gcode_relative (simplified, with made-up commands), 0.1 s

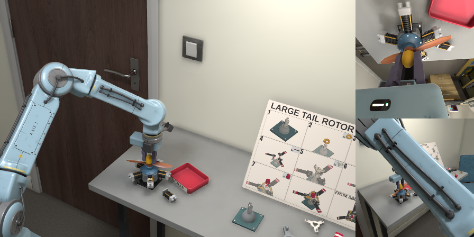R 591 -136 105, 0 1 -100, 13 -99 -1, 24. Camera -461 -842 1092, 73 42 -54, 51 -86 2

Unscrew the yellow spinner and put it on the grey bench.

G91 G1 X1.7 Y0.8 Z1.0 A-0.4 B-0.2 C11.3 S0.4
